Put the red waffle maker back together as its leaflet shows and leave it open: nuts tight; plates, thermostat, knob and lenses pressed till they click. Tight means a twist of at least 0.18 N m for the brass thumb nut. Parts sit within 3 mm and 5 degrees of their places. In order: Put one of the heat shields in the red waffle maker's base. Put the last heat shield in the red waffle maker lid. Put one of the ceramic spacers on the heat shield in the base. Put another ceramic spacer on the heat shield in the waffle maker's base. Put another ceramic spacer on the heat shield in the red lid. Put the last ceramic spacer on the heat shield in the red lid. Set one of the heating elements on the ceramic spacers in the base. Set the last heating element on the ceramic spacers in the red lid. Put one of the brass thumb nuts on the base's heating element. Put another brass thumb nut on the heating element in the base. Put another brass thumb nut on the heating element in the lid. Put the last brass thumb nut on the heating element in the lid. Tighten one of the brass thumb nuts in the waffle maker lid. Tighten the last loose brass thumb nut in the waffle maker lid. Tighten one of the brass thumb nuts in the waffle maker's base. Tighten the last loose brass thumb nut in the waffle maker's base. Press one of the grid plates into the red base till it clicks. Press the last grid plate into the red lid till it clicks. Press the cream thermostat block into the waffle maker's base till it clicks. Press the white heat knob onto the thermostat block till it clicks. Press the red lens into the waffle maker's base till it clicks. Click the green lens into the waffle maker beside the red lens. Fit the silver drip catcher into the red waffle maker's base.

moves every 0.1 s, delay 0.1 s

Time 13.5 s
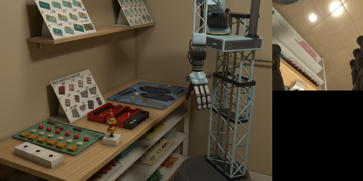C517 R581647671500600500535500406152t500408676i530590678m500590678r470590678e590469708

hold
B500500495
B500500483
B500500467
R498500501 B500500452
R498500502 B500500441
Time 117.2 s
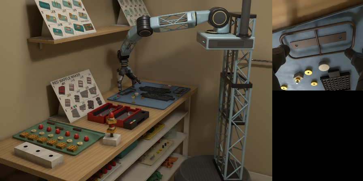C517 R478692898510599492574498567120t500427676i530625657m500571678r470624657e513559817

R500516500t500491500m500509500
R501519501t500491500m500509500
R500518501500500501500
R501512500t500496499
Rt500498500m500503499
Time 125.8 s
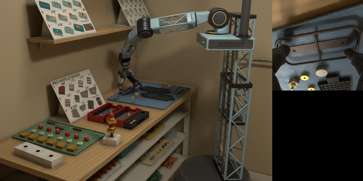C517 R480699899509599492574499567119t500428676i530622659m500570678r470625657e513563819

Re501504499
Rt500499500
hold
Rt500498500m500501500
Rt500494500m500505500
Rt500490499m500508500
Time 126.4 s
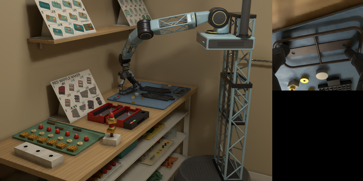C517 R480701899509599492574499567121t500427676i530622659m500571678r470625657e514564819

Rt500490500m500510500
Rt500491500
Rt500492499m500508499
Rt500492498m500510498
Rm500512498
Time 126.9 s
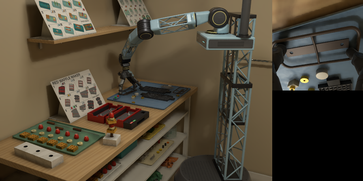C517 R480700899509599492574499567131t500420677i530622659m500574680r470625657e514564819

Rt500491497m500513497
Rm500514496
Rt500489496m500516495
Rt500488496m500517495
Rt500487495m500519494
Rm500520493
Rm500521493
Rm500523492
Rm500524492
Rm500525491
Rm500527490
Rm500528490
Rm500529489
Rm500530488
Rm500531488
Rm500532487
hold
Rm500533486
R501500500501500499500m500534485
Rm500534485
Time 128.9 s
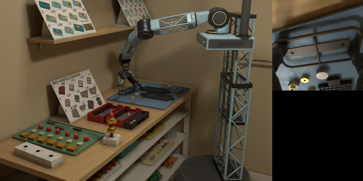C517 R480700899509599491574499567132t500422677i530622659m500577679r470625657e514564819

Rm500535484
R500501500
Rt500483495m500535484
Rm500535484
Rt500482495m500536484
hold
Rt500481494m500536483
Rt500480494m500536483
hold
Rt500479493m500537482
hold
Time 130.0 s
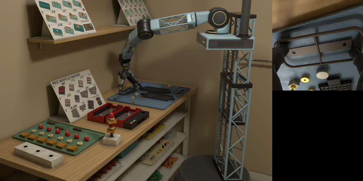C517 R480700899509599491574499567132t500425677i530622659m500580679r470625657e514564820

Rt500478493
Rm500538482
Rt500477492
hold
Rt500476492m500539481
hold
Rt500475492
Rt500475491
Rm500540480
Rt500474491
Rm500541480
Rt500474490
Rt500473490m500541479
Rm500542479
hold
Rm500542478
hold
Rm500543477
hold
Rt500472490
Rm500544477
Rm500544476
hold
Rm500545476
Rm500545476
R501499500
R501497501m500546475
R500494500
R499490500
R499484499t500471489
R500477498
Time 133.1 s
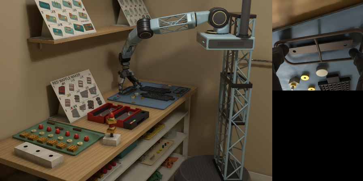C517 R480697899509599492574498567133t500425677i530622659m500581679r470625657e513561818

R500471485
R499468469
R498473451500499500500
R498481442
R499490437500499499500
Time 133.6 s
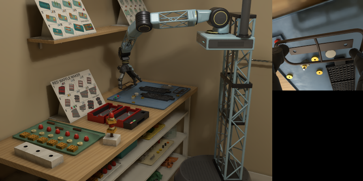C517 R480684881508599492574499568133t500425677i530622659m500581678r470625657e511547800

R499494436500499499500
R499497436
R499497436499499499500
R499498437500498499500e510490451
R498497436e512490451
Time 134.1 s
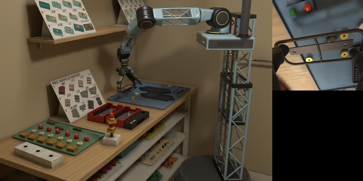C517 R479682849509599493572498569133t500425677i530623659m500581678r470625657e514540774

R499498435t500470489e514491452
R499498436499499500500e515493455
R499498437
R498498437499499500500
R499498436
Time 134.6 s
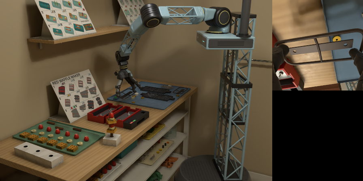C517 R478681816509599493571499570133t500425677i530623659m500581678r470625657e522535751

R499498436500498499500
R499498436
R499498436e523495463
R499498437500499500500e524497464
R499498437e524499466
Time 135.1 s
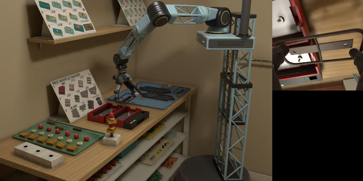C517 R478680783510599493570498572133t500425677i530623659m500581678r470625657e533533731

R499497436499499500500e524497469
R499498437499499500500
R499502442
R499507449500499500500
R499513465
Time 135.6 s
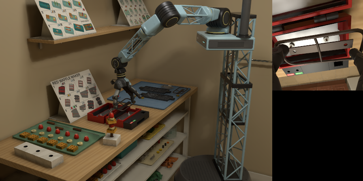C517 R477681753510599493569498573133t500425677i530623659m500581678r470625657e545533718

R500516483
R500511496
R500504500
hold
hold
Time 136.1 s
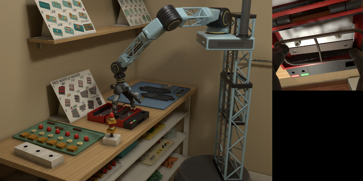C517 R477685748510599493569498573133t500425677i530623659m500581678r470625657e545537717

hold
R499499501496500497500
R498499502492500494500
R497500503490501493500t500469488
R498501503491501493500
hold
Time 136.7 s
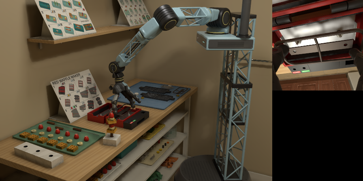C517 R476685749517597483569500572133t500425677i530623659m500581678r470625657e538537725

hold
R500499499499500500500t500470489
hold
hold
hold
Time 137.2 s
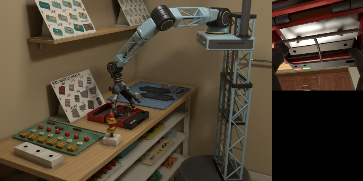C517 R476686749520596480569501572133t500425676i530623659m500581678r470625657e537538727

hold
R500500501
R500502501
R501505500t500471490
R501506500
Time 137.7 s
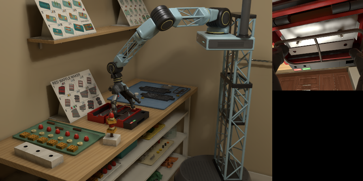C517 R476687749520596480569501572133t500425676i530623659m500581678r470625657e536538727

R501506500
R500505501
R500505500
R500505500
R500505500
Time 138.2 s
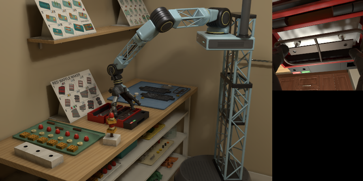C517 R477690749520596480569501572133t500425676i530623659m500581678r470625657e536541727

R500506501t500472490
R500505501
R500504500
R500502499500499500500
R500502499
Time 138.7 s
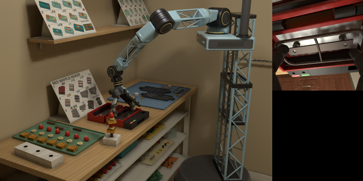C517 R477692748520596480569501573133t500425676i530623659m500581678r470625657e536543728

R499502500t500472491
R500503500
R500504500
R500505500t500472491
R500505501
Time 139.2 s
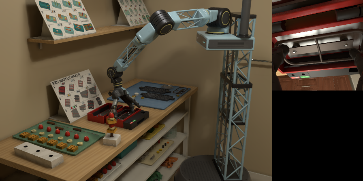C517 R476694748520596480568501573133t500426677i530623659m500582678r470625657e535545728

Ri500502498
hold
R500501500500500500500t500472490
Ri500502498
hold
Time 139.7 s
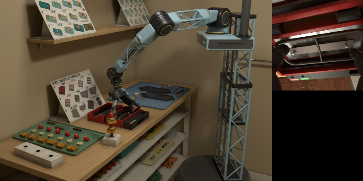C517 R476695748521596481568499573133t500426677i530624658m500582678r470625657e535546728

hold
R501499500t500486496m500523490
Rt500497498i500501499m500502498
R500498501t500502499m500493500
R500498501t500505499m500488500
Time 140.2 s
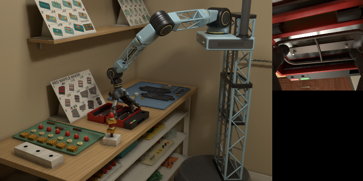C517 R476695748521596481568500573131t500426676i530624658m500580677r470625657e535546728

R500496500t500501500i500501499m500487501
R500494500t500501500m500494500
R500486501500501500500m500495500
R503478504500502500500e505482494
R512471517500509500500t500502500m500498500
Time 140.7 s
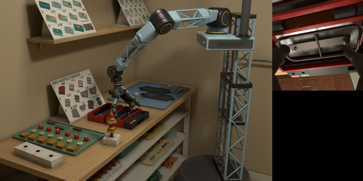C517 R477690749520596480569500572116t500428676i530623659m500567678r470625657e536541727

R524471532501518500500t500504501i500501499m500491501r500499501
R532478546501525501500t500516501i500498501m500474500r500494505
R537487552501528501500t500502500i500502498m500502500r500499500
R540495554502530500500i500505496r500501499e492481515
R540498554502530499500i500505496e491487516
